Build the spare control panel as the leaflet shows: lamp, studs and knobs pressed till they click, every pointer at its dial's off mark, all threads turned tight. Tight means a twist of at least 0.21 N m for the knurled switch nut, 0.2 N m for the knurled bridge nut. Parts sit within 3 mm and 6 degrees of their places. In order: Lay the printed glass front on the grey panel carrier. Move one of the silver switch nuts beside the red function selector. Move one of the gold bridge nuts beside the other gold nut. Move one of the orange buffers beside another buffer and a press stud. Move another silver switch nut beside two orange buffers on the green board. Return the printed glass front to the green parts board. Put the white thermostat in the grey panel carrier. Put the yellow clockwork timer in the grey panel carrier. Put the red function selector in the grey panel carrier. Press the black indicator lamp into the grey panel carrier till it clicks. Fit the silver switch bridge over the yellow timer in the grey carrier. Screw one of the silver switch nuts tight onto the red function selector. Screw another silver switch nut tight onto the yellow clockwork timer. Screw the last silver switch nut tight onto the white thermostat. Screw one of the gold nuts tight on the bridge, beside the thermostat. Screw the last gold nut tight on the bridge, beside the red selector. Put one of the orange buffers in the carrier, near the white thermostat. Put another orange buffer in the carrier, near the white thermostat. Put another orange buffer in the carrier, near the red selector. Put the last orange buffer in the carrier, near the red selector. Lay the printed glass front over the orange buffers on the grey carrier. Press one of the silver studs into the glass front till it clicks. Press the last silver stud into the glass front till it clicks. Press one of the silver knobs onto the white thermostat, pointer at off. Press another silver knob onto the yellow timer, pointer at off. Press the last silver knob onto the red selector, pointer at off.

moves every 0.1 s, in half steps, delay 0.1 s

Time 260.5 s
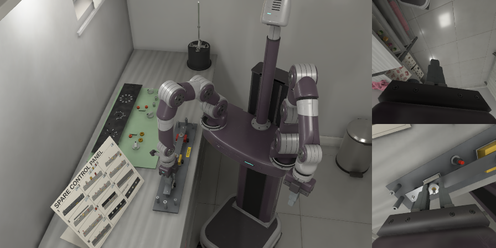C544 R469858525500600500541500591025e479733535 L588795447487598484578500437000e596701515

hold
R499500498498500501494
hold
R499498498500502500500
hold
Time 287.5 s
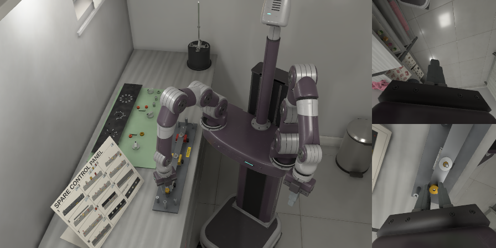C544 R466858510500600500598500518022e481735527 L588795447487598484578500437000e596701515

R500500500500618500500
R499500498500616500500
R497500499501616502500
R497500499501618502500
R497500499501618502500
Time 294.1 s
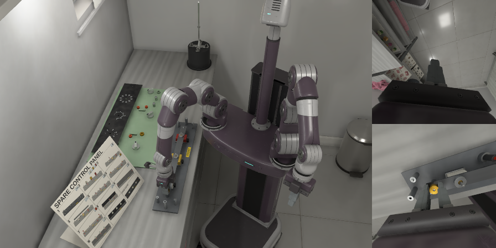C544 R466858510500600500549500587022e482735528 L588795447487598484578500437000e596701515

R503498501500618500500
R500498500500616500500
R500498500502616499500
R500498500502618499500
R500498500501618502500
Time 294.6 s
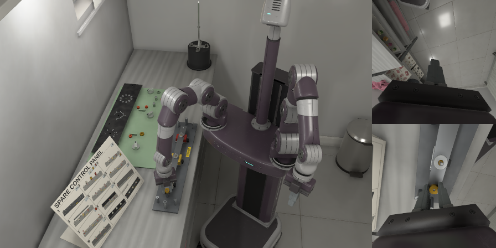C544 R466858510500600500600500501022e482736528 L588795447487598484578500437000e596701515

R500498500501618502500e496496495 Le498500501
R498498501501616502500
R498498501499616503500
R498498501499616503500
R496498501501618502500
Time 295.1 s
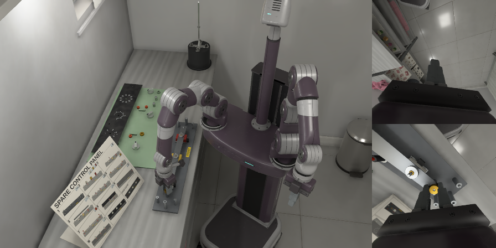C544 R467858510500600500550500413022e482735528 L588795447487598484578500437000e596701515

R496498501500618500500
R496498501501616502500
R496498501501616502500
R497498503501618502500
R497498503501618502500
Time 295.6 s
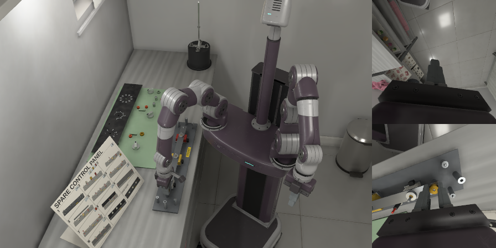C544 R467858510501600500449500414022e481736528 L588795447487598484578500437000e596701515

R497498503501616502500
R498498505501616502500
R498498505501618502500
R498498505503618501500
R500498504503588501500
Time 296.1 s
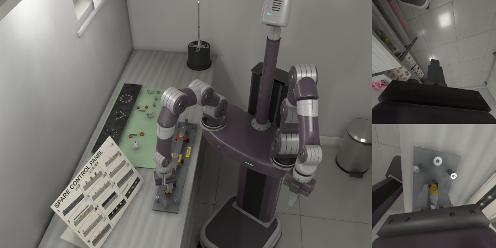C544 R466858510501600499400501503022e481736528 L588795446487598484578500437000e596701515

R500498504501542502500
hold
hold
R500498504502498499510
hold
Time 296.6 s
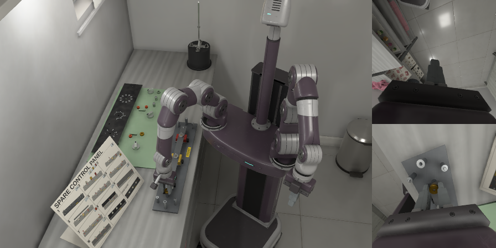C544 R466858510500600499405500532022e481736528 L588795447487598484578500437000e596701515

R500498504
hold
R501498502501488502500
R501498502498448501500
R501498502498408501500
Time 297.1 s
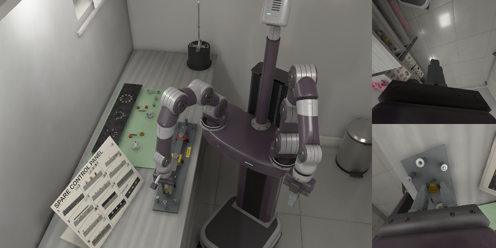C544 R466858510500600500403500525032e482736528 L588795447487598484578500437000e596701515

R501498502500388500500
R503498501500384500500
R501500502499382498500
R501500502499382498500
R501498502499384498500
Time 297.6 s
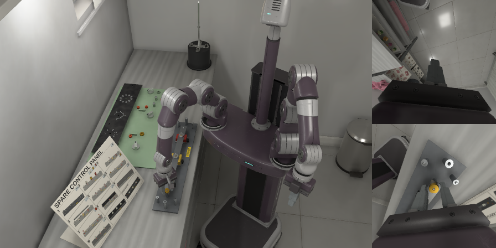C544 R466858510500600500428500430032e482736528 L588795447487598484578500437000e596701515

R501498502500384500500
R501498502500384500500
R501498502500384500500
R501498502499384498500
R501500502499382498500
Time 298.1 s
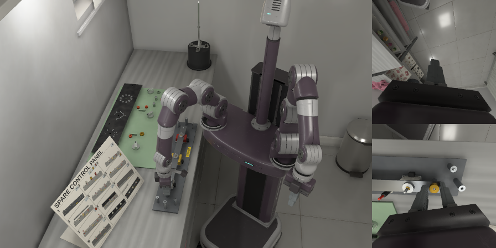C544 R466858510500600500525500403032e482736528 L588795447487598484578500437000e596701515

R501500502499382498500
R501498502500384500500
R501498502500384500500
R503498501500382500500
R503498501499382498500
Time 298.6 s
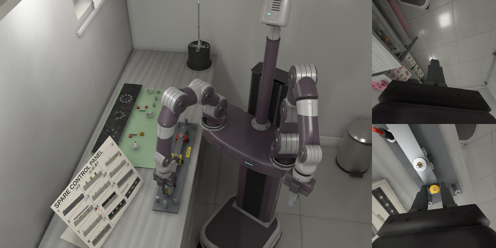C544 R466858510500600500597500474032e482736528 L588795447487598484578500437000e596701515

R501498502499384498500
R501500502500384500500e494498496 Le500500500
R501500502498384501500
R500498500497384499500
R501498502500382500500
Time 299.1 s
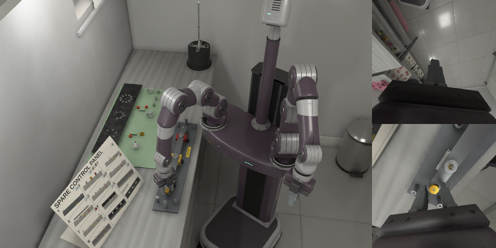C544 R466858510500600500570500571032e481735528 L588795447487598484578500437000e596701515

R501498502500382500500
R501498502500384500500
R501498502499384498500
R501498502497394499485
R501498502498434501500
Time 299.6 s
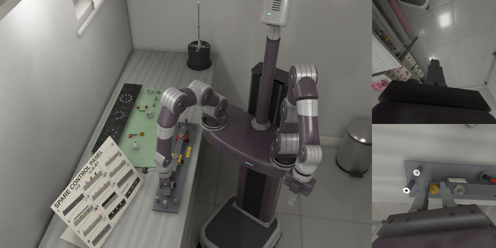C544 R466858510500600500473500596032e481735528 L588795447487598484578500437000e596701515

R501498502500476500500
hold
hold
R501500502
hold
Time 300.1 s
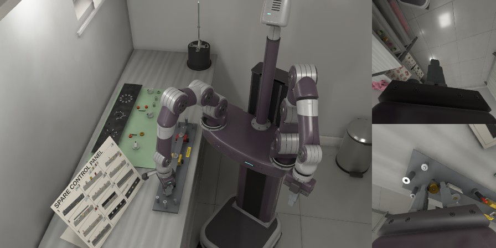C544 R466858510501600500455500589022e481735528 L588795447487598484578500437000e596701515

hold
R501500504500500500494
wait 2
R501500502501544502500
R503500501501586502500
R503500501501606502500
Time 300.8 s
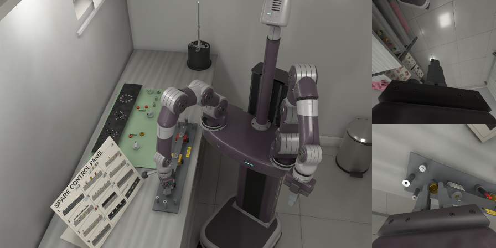C544 R466858510500600500483500599022e482735528 L588795447487598484578500437000e596701515

R503500501501610502500
R503500501500610500500
R503500501500610500500
R503500501500610500500
R503500501500610500500
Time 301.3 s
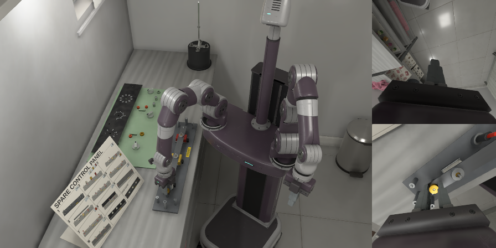C544 R466858510500600500572500569022e482735528 L588795447487598484578500437000e596701515

R502500499500610500500
R502500499500610500500
R502500499500610500500
R502500499501610502500
R502500499501610502500
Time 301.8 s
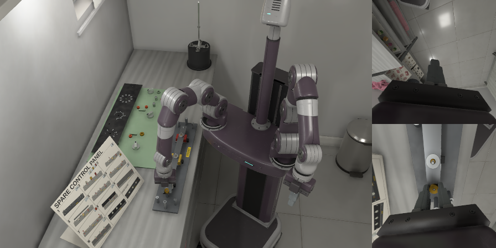C544 R466858510500600501598500478022e482736528 L588795447487598484578500437000e596701515

R500500500498608501500
R500500500498610501500
R500500500498610501500
R500500500500610500500
R500500500501608502500
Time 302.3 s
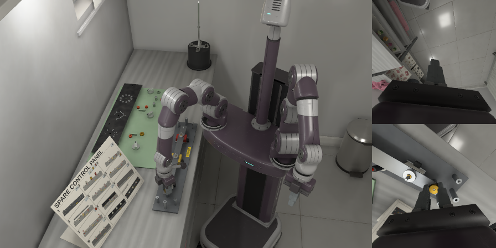C544 R466858510500600500536500407022e482736528 L588795447487598484578500437000e596701515

R500500500501608502500
R500500500499608503500
R500500500498610501500
R501500502498606501500
R501498502500478500500
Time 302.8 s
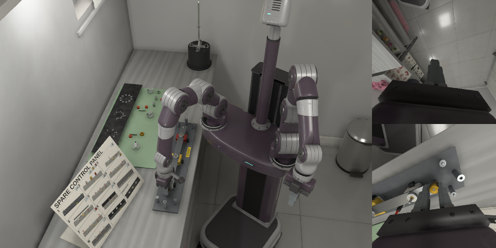C544 R466858510500600500444500417024e482736528 L588795447487598484578500437000e596701515

hold
hold
hold
hold
R501498502500500500511
hold
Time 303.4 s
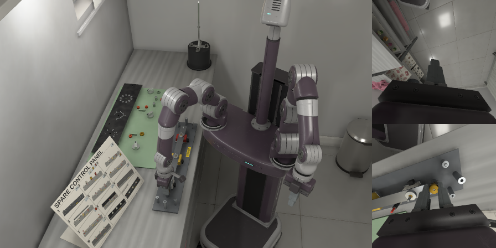C544 R466858510500600500470500405024e482736528 L588795447487598484578500437000e596701515

hold
hold
R501496502
R501488502
R500474504500500500505
R496446517499498498500
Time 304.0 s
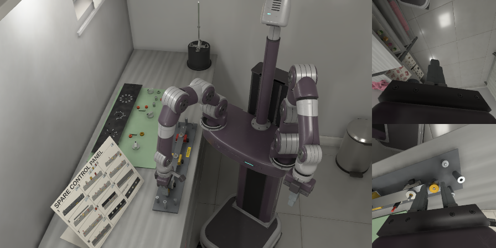C544 R466856510499600500470500405039e483734529 L588795447487598484578500437000e596701515

R487432539499496498500
R474452576500490500500
R462482609500486500500
R456498626502484499500
R455500629502482499500
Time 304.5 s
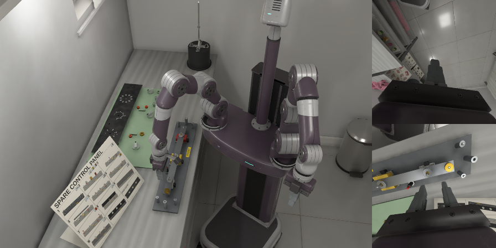C544 R459847531500600499479499402039e480725546 L588795447486598484578500437000e596701515

R456500626502482499500
R458500625503484501500
R456500626503484501500
R456498626503484501500
R456500626503484501500
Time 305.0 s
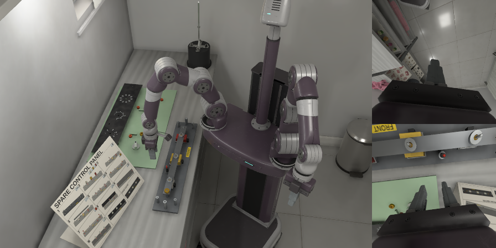C544 R446847563500600499494499400039e472725567 L588795447486598484578500437000e596701515

R456500626503482501500
R456500626503482501500
R456498626503484501500
R456500626503484501500
R456502626504484500500
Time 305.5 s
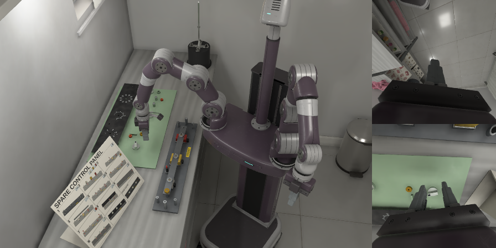C544 R434847595500600498509498400039e468729588 L588795447486598484578500437000e596701515

R458514621504484500500
R463530604502486499500
R477550564
R492556524503496501500
R501536504
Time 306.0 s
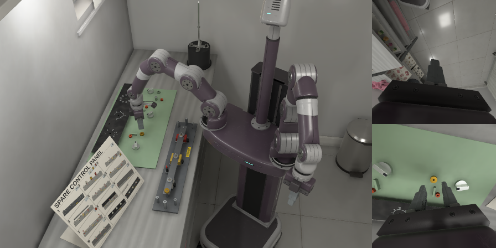C544 R427856616501600499519499402039e463741601 L588795447487598484578500437000e596701515

R502512499
hold
hold
R502500499
hold
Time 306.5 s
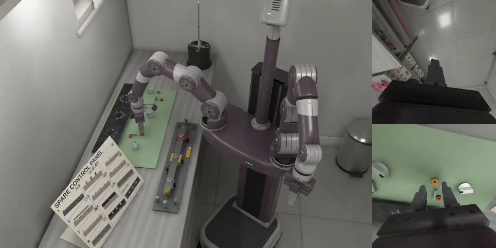C544 R427857616500600500519500402039e462742601 L588795447487598484578500437000e596701515

hold
hold
R503496497
hold
R501498497
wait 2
R502502499
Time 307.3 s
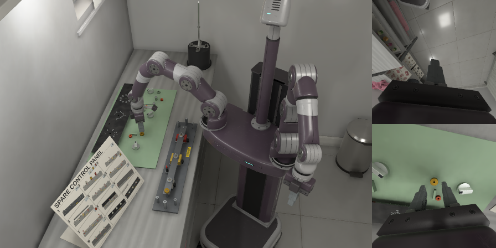C544 R427857615500600500519500402039e462742601 L588795447487598484578500437000e596701515

R501522497
R499542498
R499548498
R499542498
R501528497
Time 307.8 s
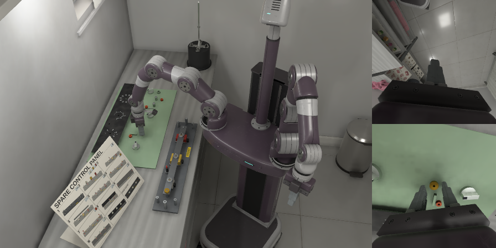C544 R426867615501600500519500402039e459750602 L588795447487598484578500437000e596701515

R502514499
hold
hold
hold
R500498500501502502479
hold
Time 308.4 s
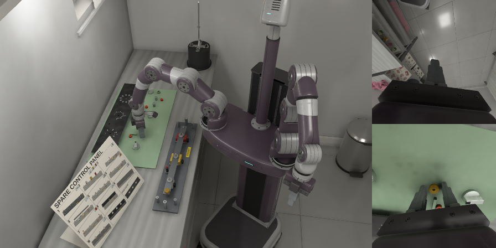C544 R426869615500600500519500402039e458751602 L588795447487598484578500437000e596701515

R502498499500500500500
hold
hold
R502498499500500500494
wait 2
R502486499
R506474498500496500500
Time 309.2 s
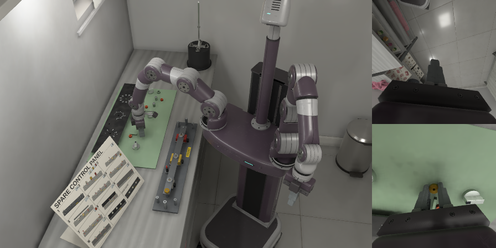C544 R426868615500600500518500402022e458751602 L588795447487598484578500437000e596701515

R532464499500474500500
R561462498500450500500
R589466498500428500500
R606472498500414500500
R613476500499406498500
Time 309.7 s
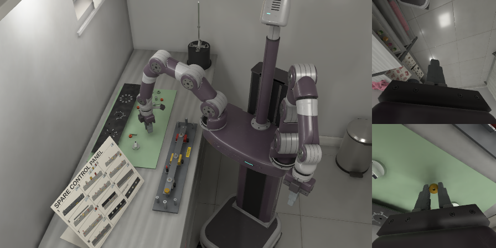C544 R443860615499600500562501421022e468739603 L588795447487598484578500437000e596701515

R613478500499406498500
R613478500499406498500
R613478498501406497500
R613478498502406499500
R608478497500408500500
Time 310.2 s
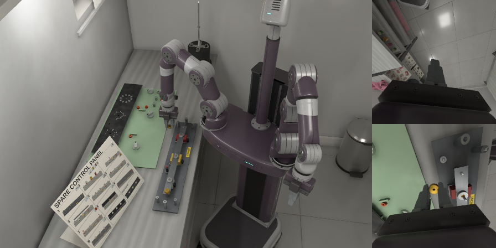C544 R472855615499600501600501494022e482729607 L588795447487598484578500437000e596701515

R585484499497426499500
R558492501499448498500
R532498501501472497500
hold
hold
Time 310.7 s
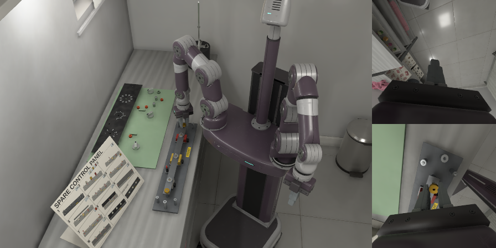C544 R486853615500600500594500534022e492727608 L588795447487598484578500437000e596701515

R498498501500498500500
hold
hold
hold
hold
hold
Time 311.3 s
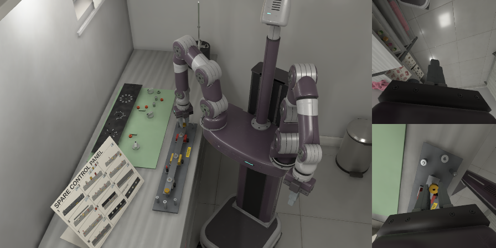C544 R486853616500600500594500535022e492727609 L588795447487598484578500437000e596701515

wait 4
R500500500
R497500503
R495500508
R495502508
R498504505
R498506501
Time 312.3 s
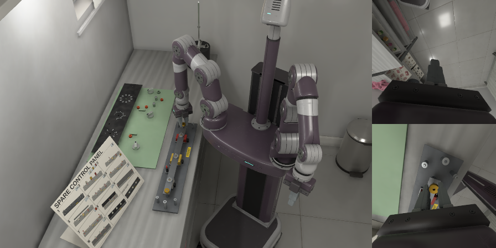C544 R485854617500600500594500535022e491728610 L588795447487598484578500437000e596701515

R499508498
R501508497
R502508499
R502508499
R500508500
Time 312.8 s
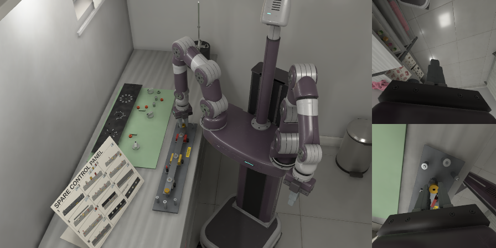C544 R485856617500600500594500535022e491730610 L588795447487598484578500437000e596701515

R499506498
R500496500
hold
hold
hold
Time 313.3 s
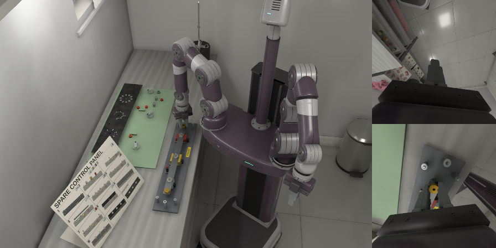C544 R485856617500600500594500535022e491730610 L588795447487598484578500437000e596701515

hold
hold
R499500498500548500500
R499500498500592500500
R499498498500604500500e490498512 Le498500501
R500498500499594498500e501500497 Le502500499
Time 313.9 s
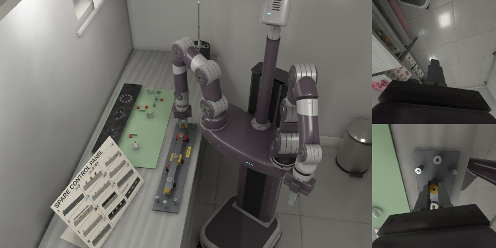C544 R484857617500600500599500485022e490730611 L588795447487598484578500437000e596701515

R500500500499594498500
R499498498500604500500
R499498498502612499500
R500498500500614500500
R498500501500616500500
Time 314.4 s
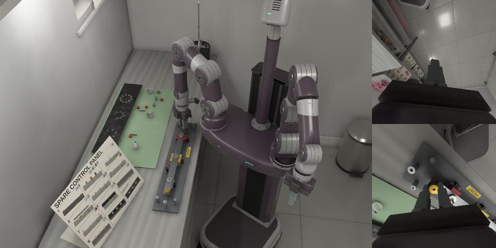C544 R484857617500600500545500411022e491730611 L588795447487598484578500437000e596701515

R498498501500616500500
R500498500499616498500
R500500500499614498500
R500500500500614500500
R500500500500616500500
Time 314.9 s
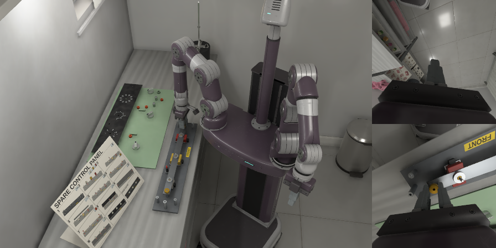C544 R484857617500600500444500417022e490730611 L588795447487598484578500437000e596701515

R498498501500616500500
R498498501502616499500
R498498501502614499500
R500500500500614500500
R500500500500616500500
